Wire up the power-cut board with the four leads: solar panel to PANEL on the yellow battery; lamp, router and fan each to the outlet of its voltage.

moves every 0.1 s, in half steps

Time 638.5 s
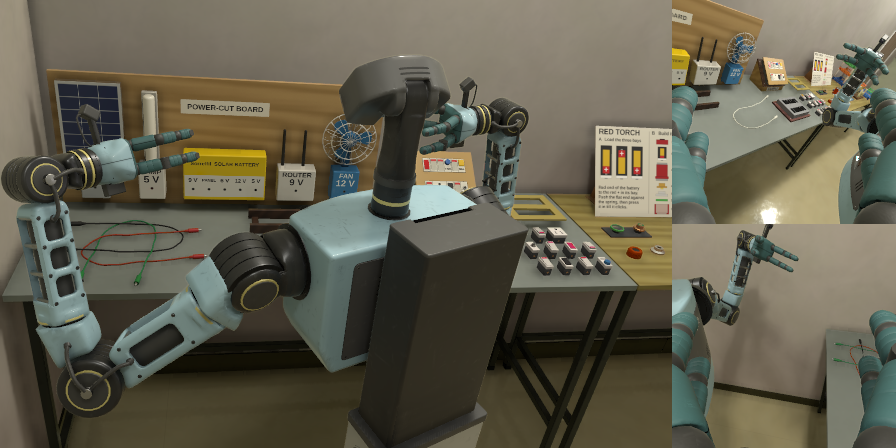C529 R551604534407507465465497593112t519434631i519566631m481566631r481434631e610676547 L441608487561507579573457447112t519566631i519434631m481434631r481566631e430673421

R502500498 L502500498
R502496498 L502494498
R502484498e500486500 L502484498e500486500
R502470498e500470500 L502468498e500470500
R502452498e500454500 L500452498e500454500
R502438498e503440505 L502438498e496440499
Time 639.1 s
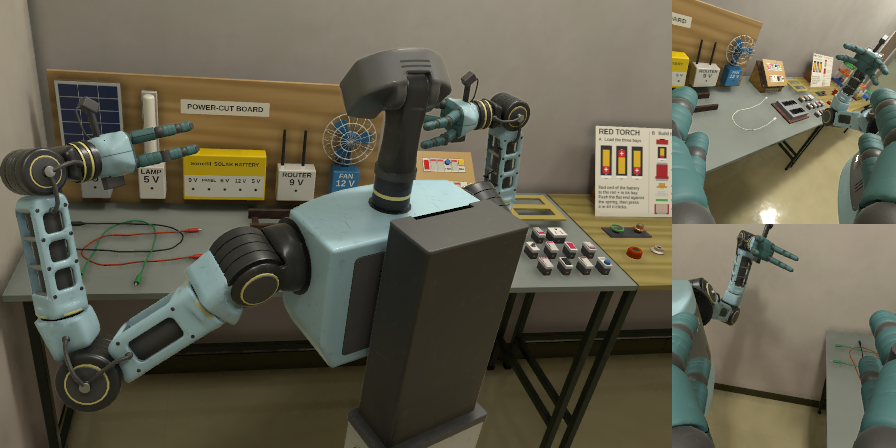C529 R551601534407507465465497593112t519434631i519566631m481566631r481434631e610672548 L441605487561507579573456448112t519566631i519434631m481434631r481566631e430669421

R500432498e505432507 L502432498e494434499
R500434498e503436505 L502434498e496436499
R502440498e500440502 L500440498e498440500
R502442498e500444500 L500442498e500444500
R502444498e498446500 L500444498e502446500
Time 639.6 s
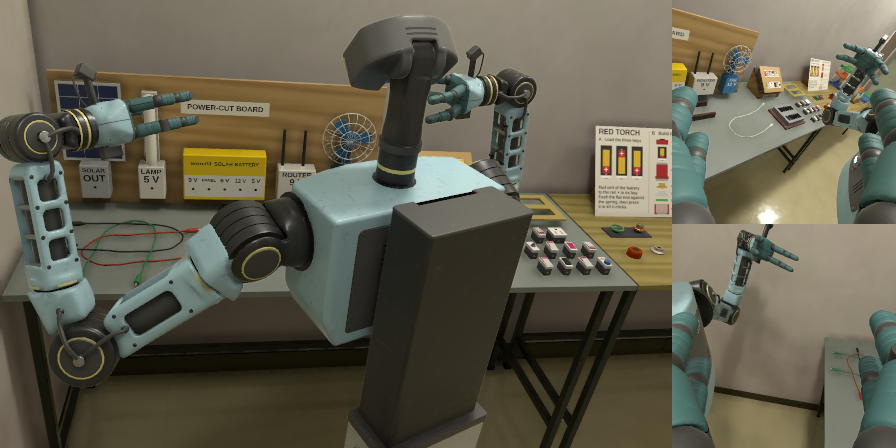C529 R551589534407507465465497593112t519434631i519566631m481566631r481434631e610659548 L441592487561507579573456447112t519566631i519434631m481434631r481566631e429657421

R502444498e500444500 L502442498e500444500
R502444498e500444500 L502444498e500444500
R502446498e500446498 L502444498e500446500
R500446498e498446498 L503446496e502446500
R501448496e497450495 L503450496e504450501
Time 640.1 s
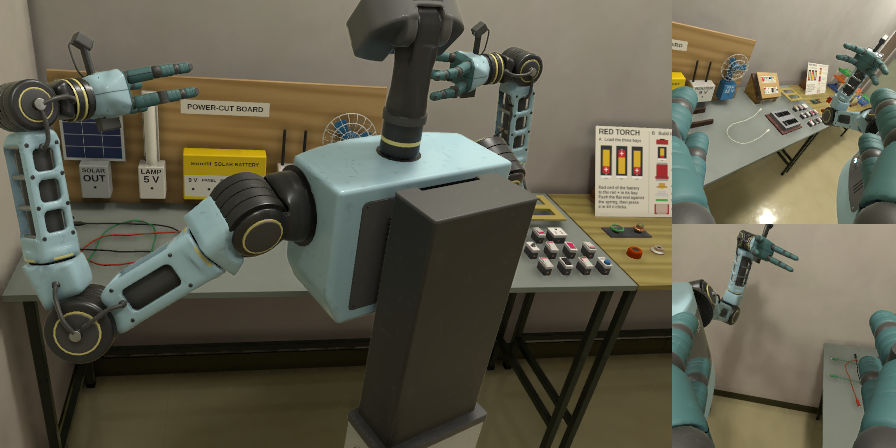C529 R551578534407507465465497593112t519434631i519566631m481566631r481434631e610648548 L441581487561507579573456447112t519566631i519434631m481434631r481566631e429646421

R501458496e494458491 L502458498e508458501
R502472498 L502472498
R502486498
hold
hold
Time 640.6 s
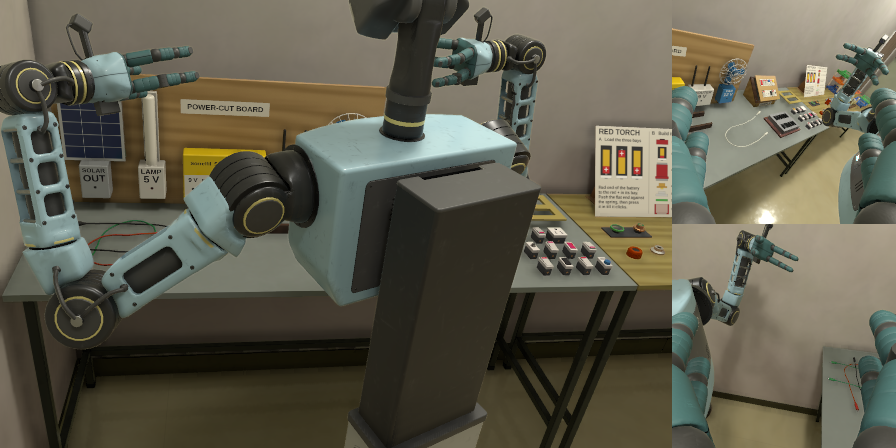C529 R551571534407507465465497594112t519434631i519566631m481566631r481434631e610643547 L441575487561507579573456448112t519566631i519434631m481434631r481566631e430641421

hold
R497498493494496501500 L509498506501504496500
R490496488487492504500 L521496518500508490500
R479492484472484509500 L543496540498518477500
R467488480455476512500 L566496561495526462500
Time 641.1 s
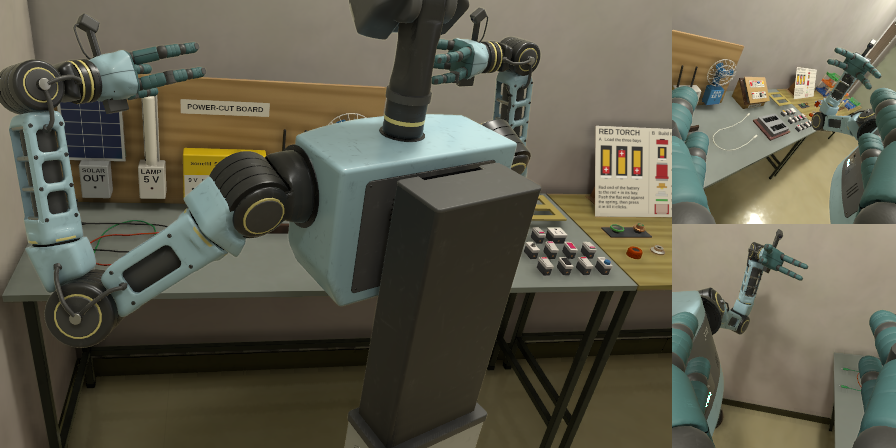C529 R549571533408503461461502592112t519434631i519566631m481566631r481434631e609644547 L444575490564504576569453445112t519566631i519434631m481434631r481566631e430641422

R457482482434468518500 L588498583490534441500
R452478487415464521500 L602500596484538422500
R452474507402468525500 L603506602477536406500
R456474531392474523500 L594512599470532397500
R462482562388482522500 L574520595463524394500e547548509
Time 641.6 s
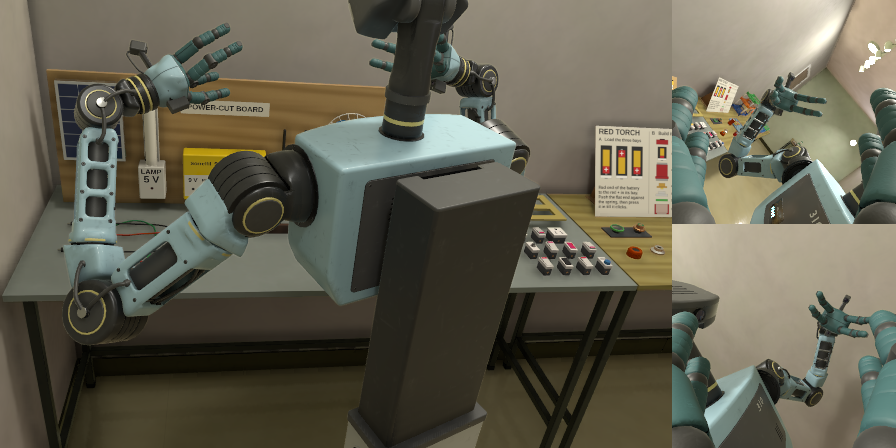C529 R539565534421461453439546564112t519434631i519566631m481566631r481434631e600656537 L464575510575472560516420443112t519566631i519434631m481434631r481566631e434647428

R466494587384488521500 L554528591456514394500
R468512610383494519500 L532542591448506395500
R467532624381500515500 L514558592443498398500
R470554633380506511500 L498576591437492401500
R473576637381510507500 L488594589432486404500
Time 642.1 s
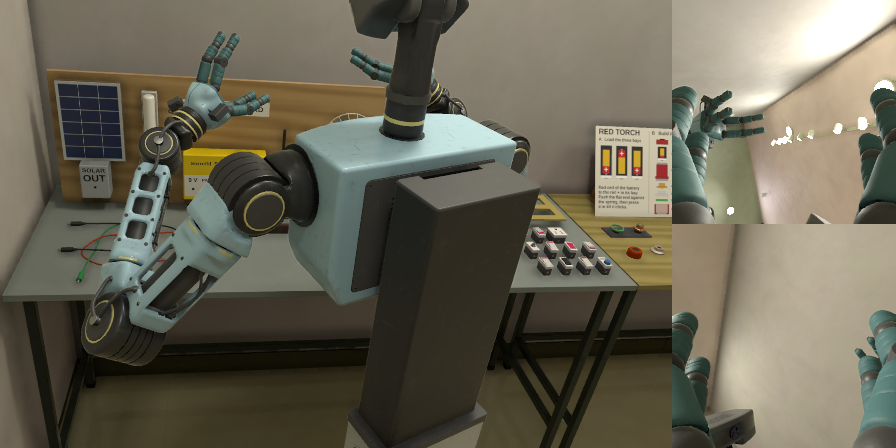C529 R532569557428430496430571513112t519434631i519566631m481566631r481434631e598664519 L468584529548451573454415474112t519566631i519434631m481434631r481566631e441653425

R477600638381514505500 L479614582427480407500
R482622633382518503500 L470632574424476413500
R486640623382520501500e663414518 L464652563419470418500
R492656610385522497500e665386553 L458670551414466423500
R499674595385524493500e636380566 L457686533411462429500
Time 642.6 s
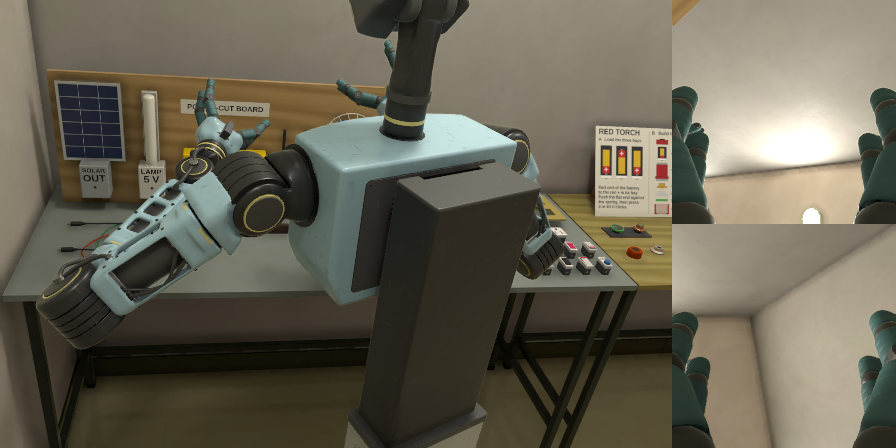C529 R528590581432446549428563469112t519434631i519566631m481566631r481434631e620656515 L462607543515473595417445497112t519566631i519434631m481434631r481566631e429639420

R504688580386526489500e596394564 L459696513409462432500
R508698556387528485500 L467698490410462439500
R514700533389528482500 L475694471408462445500
R519700508390526480500 L483688450408462449500
R526698489390526478500 L490680431407460452500
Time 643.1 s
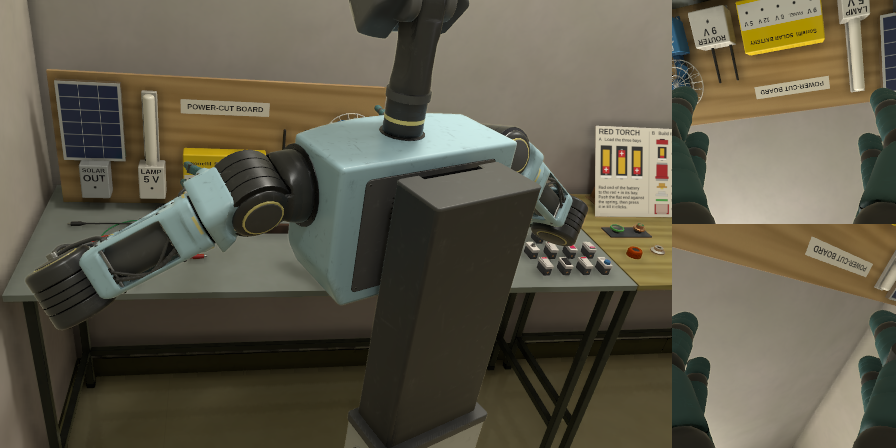C529 R530628593442502581424533444112t519434631i519566631m481566631r481434631e633642524 L455647542489532594402484494112t519566631i519434631m481434631r481566631e425633423

R532694471393526474500 L498668412406460456500
R539688454397526473500 L504652399410462461500
R544676437400526469500 L509626396416468468500
R547662421402524468500 L512598403429474477500
R546634415412520468500 L512566423446480484500
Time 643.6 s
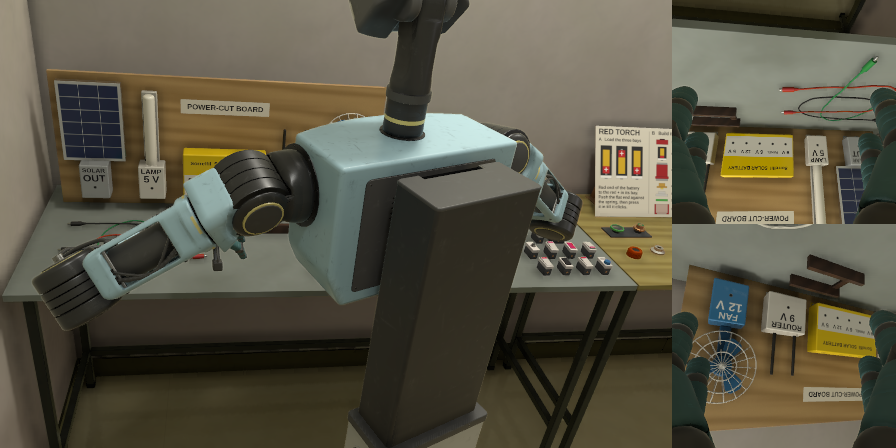C529 R537667585462564566417507445112t519434631i519566631m481566631r481434631e632641527 L455677523485581557403500474112t519566631i519434631m481434631r481566631e426636425

R541606418426516470500 L508542445461486489500
R533572433444512475500 L504522468477492494500
R521544451460508483500
R512524470
hold
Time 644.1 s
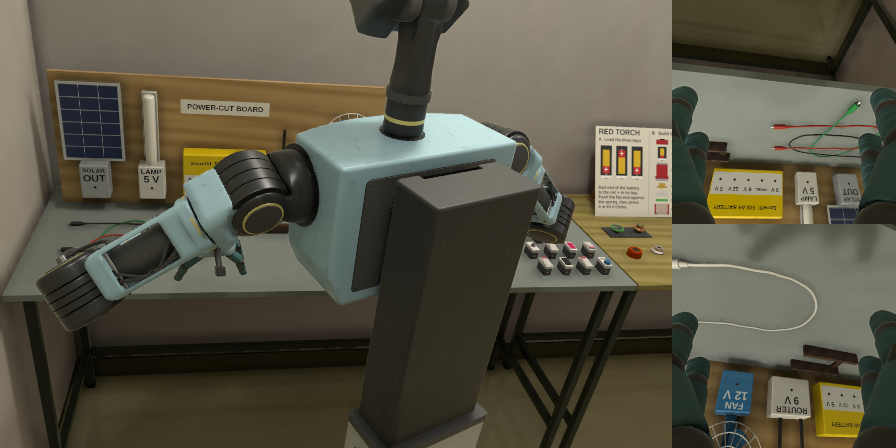C529 R544683572478589540413501450112t519434631i519566631m481566631r481434631e629643528 L456683516486590541405499469112t519566631i519434631m481434631r481566631e426637426

R503502494
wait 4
L502498498
L503498496
hold
hold
